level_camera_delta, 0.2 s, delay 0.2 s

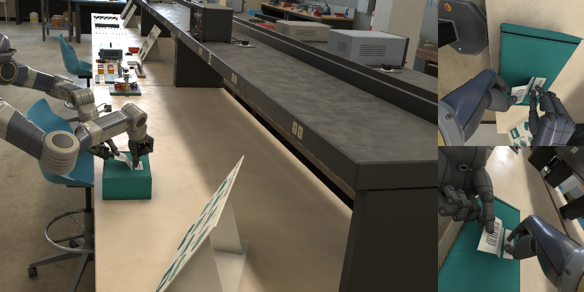R -244 648 1613, 1 100 4, 7 -4 100, 0, tips 15 36 124, 16 58 126, 7 44 74, -10 40 66, -22 39 60. L -316 624 1604, 78 29 -55, 31 -95 -6, 0, tips 17 -41 123, 17 -49 125, 6 -45 63, -10 -43 55, -22 -42 50. Base. Camera 1623, 2 33 94, 100 -7 0

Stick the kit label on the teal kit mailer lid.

R500514499499500500501t500500501i499500500m500500500r500500500l500500500 L501500500500500500500t505474487i506530481m500500500r500500500l500500500 B500500500
